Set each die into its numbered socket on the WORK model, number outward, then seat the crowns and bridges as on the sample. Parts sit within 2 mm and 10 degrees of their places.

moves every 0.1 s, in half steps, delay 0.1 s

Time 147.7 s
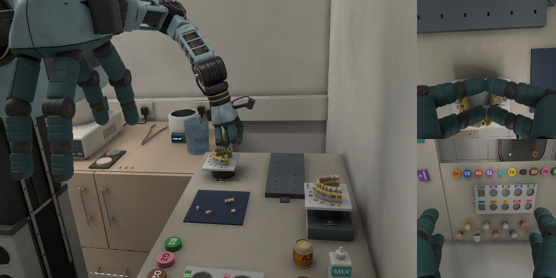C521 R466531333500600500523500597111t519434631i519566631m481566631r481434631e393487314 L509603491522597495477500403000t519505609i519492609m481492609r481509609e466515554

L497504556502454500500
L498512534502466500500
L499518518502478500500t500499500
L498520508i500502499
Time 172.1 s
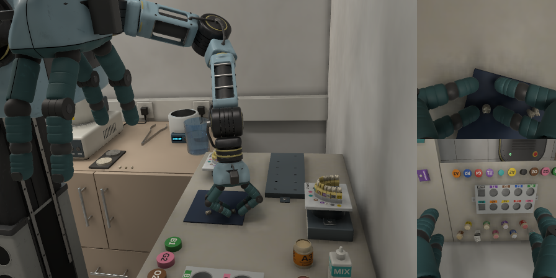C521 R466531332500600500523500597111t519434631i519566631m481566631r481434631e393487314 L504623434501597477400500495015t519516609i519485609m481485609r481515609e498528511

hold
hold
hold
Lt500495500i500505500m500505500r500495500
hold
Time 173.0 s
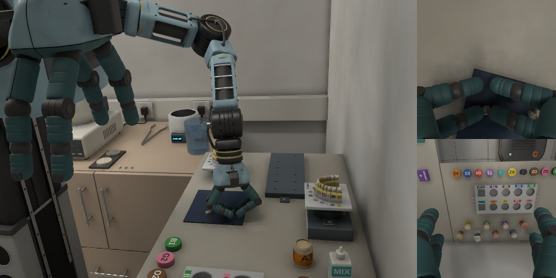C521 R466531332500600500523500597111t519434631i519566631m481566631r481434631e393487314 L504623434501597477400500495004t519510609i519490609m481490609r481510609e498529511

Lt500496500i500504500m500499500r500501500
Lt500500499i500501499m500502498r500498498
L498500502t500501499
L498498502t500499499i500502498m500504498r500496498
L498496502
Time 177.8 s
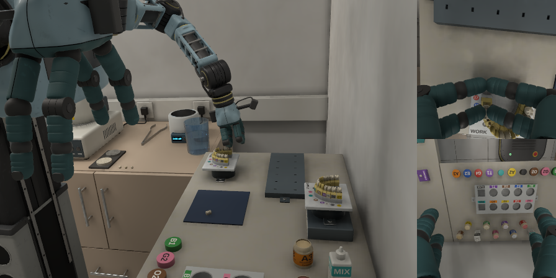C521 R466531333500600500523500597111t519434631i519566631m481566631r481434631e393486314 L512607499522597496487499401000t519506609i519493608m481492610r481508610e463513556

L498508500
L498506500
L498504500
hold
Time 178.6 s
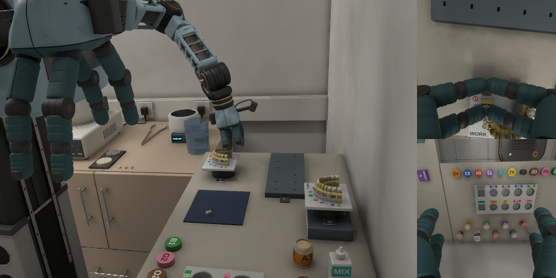C521 R466531333500600500523500597111t519434631i519566631m481566631r481434631e393486314 L511608499522597496487499401000t519506609i519493608m481492610r481508610e463514555

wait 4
Lt500501499i500500499m500502498r500498498
Lt500505500i500496500m500498499r500502499
Lt500508500i500492500m500494499r500506499
Lt500508501i500492501m500493500r500507500
L498500500r500506500
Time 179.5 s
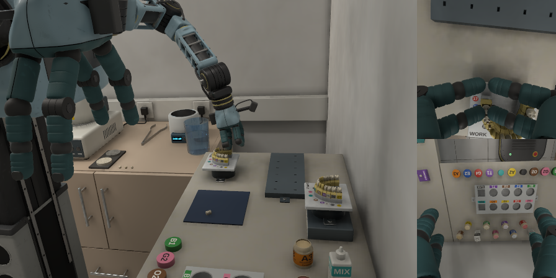C521 R466531333500600500523500597111t519434631i519566631m481566631r481434631e393486314 L511608499522597496487499401005t519511609i519490608m481490609r481510609e463514555

hold
hold
hold
L498496500
L498492500
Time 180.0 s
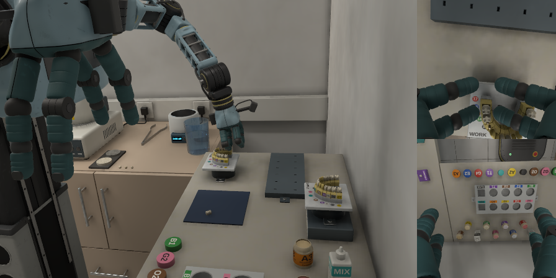C521 R466531333500600500523500597111t519434631i519566631m481566631r481434631e393486314 L511608499522597496487499401015t519516609i519485609m481484609r481516609e463514555

L498484496
L496474492500498500500
L490474472500494500500
L483478449500490500500
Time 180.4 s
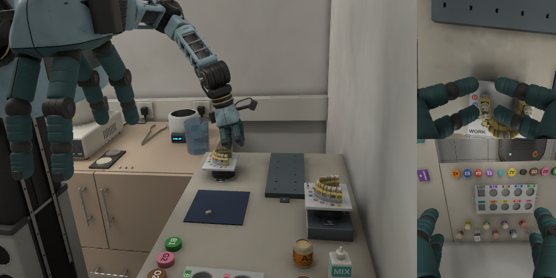C521 R466531333500600500523500597111t519434631i519566631m481566631r481434631e393486314 L511606499522597496487499401015t519516609i519484609m481484609r481516609e463513556

L475486419500482502500
L470492399500474502500e583516449
L466498388500466504500e598524430
L463498384500462504500
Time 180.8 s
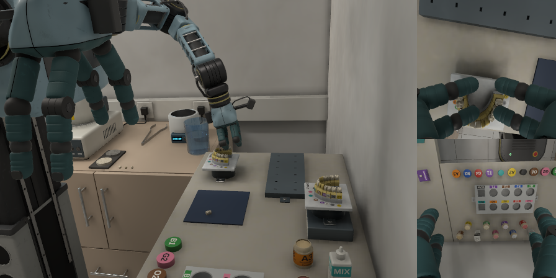C521 R466531333500600500523500597111t519434631i519566631m481566631r481434631e393486314 L508604486522598499498499400015t519516609i519484609m481484609r481516609e473516549

L461500382500458504500
L461502380500458504500
L459512380500458504500
L459528380498458502500
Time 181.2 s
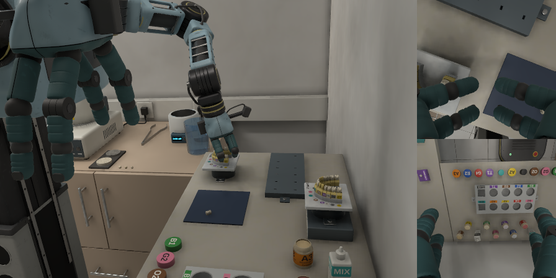C521 R466531333500600500523500597111t519434631i519566631m481566631r481434631e393486314 L502604468519598504520500402015t519516609i519484609m481484609r481516609e488522534

L459546382498462502500
L462562388498468502500e537566376
L469570408498478502500
L476570431
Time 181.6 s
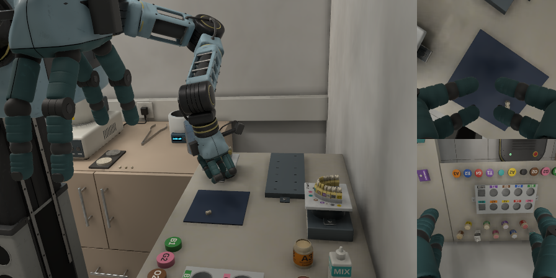C521 R466531332500600500523500597111t519434631i519566631m481566631r481434631e393486314 L497610452517598507537501407015t519516609i519484609m481484609r481516609e494530519

L484556459498494500500
L491540480
L496524494
hold
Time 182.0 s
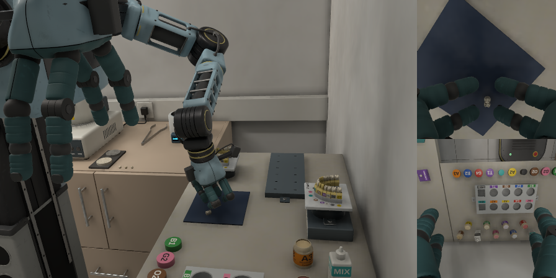C521 R466531332500600500523500597111t519434631i519566631m481566631r481434631e393486314 L494620443516598508543501409015t519516609i519484609m481484609r481516609e495537508

hold
hold
hold
hold
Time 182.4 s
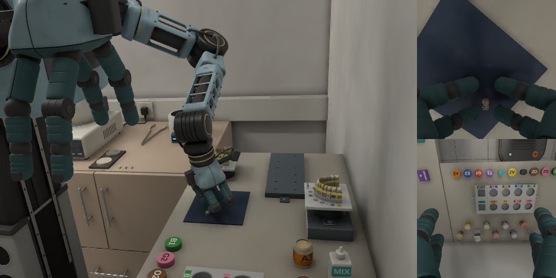C521 R466531332500600500523500597111t519434631i519566631m481566631r481434631e393486314 L494621442516598508542500409015t519516609i519484609m481484609r481516609e495538508

hold
hold
L498498504
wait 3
L500504502
L500510502498498500500
L498516502
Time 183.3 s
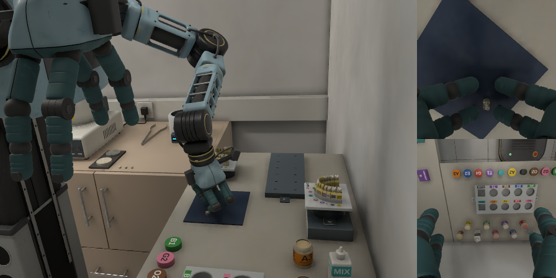C521 R466531332500600500523500597111t519434631i519566631m481566631r481434631e393486314 L494621443516598508542500409015t519516609i519484609m481484609r481516609e495538508

L498518502
L498516502
L500512502
hold
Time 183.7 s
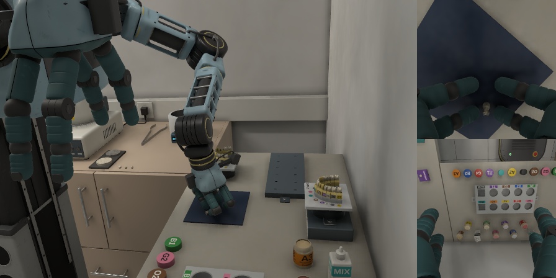C521 R466531332500600500523500597111t519434631i519566631m481566631r481434631e393486314 L494624443516599507543500410015t519516609i519484609m481484609r481516609e494539508

hold
hold
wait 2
Lt500495500i500505500m500505500r500495500
hold
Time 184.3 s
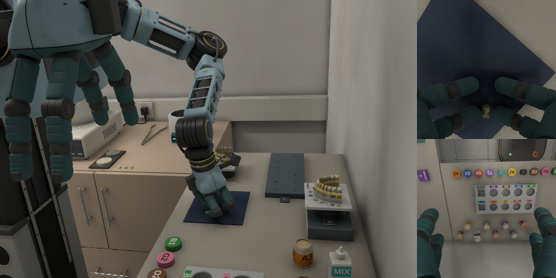C521 R466531332500600500523500597111t519434631i519566631m481566631r481434631e393486314 L494625442515599507543500410015t519516609i519485609m481485609r481516609e494539508

Lt500495500i500505500
Lt500495500i500505500m500505501r500495501
Lt500495500i500505500m500504501r500496501
Lt500495500i500505500m500499500r500501500
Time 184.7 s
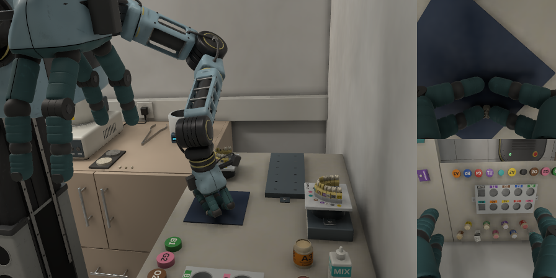C521 R466531332500600500523500597111t519434631i519566631m481566631r481434631e393486314 L494625442516599507543500410000t519508609i519491609m481491609r481510609e494539508

Lt500500499i500501499m500501499r500499499
L498500502t500501499
L498494502
L498488502
L498470504
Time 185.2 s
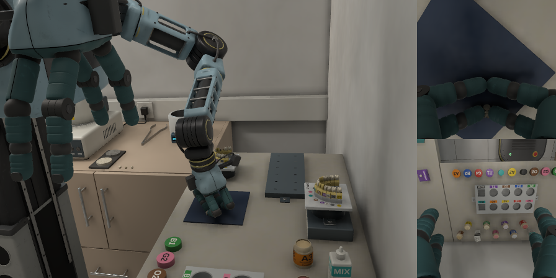C521 R466531332500600500523500597111t519434631i519566631m481566631r481434631e393486314 L494624442516599507543500410000t519508609i519492609m481490609r481510609e494539508

L498444508500496500500
L499420516500488500500
L499406526500474500500
L500410536500462500500
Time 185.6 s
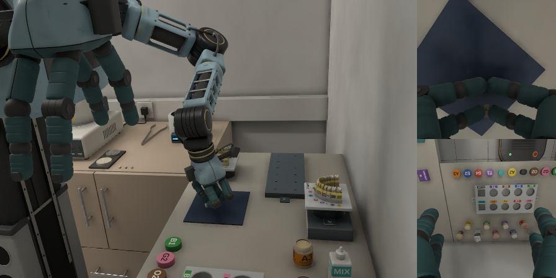C521 R466531332500600500523500597111t519434631i519566631m481566631r481434631e393486314 L494616444515599507546499411000t519508609i519492608m481491609r481510609e495535512

L500426544500454500500
L501448548502448500500
L501470548502446500500e492484535
L499486548502446500500
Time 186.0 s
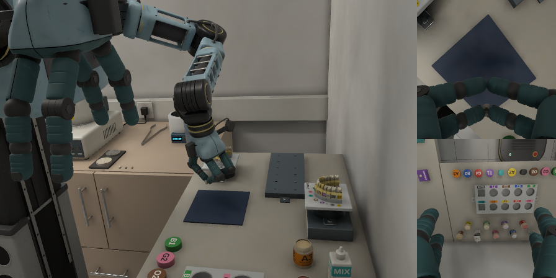C521 R466531332500600500523500597111t519434631i519566631m481566631r481434631e393486314 L494605449514599510564499423000t519508609i519492608m481491609r481510609e494532517

L499496546500446500500
L497500546500446500500
L497500546500446500500
L497500546500446500500
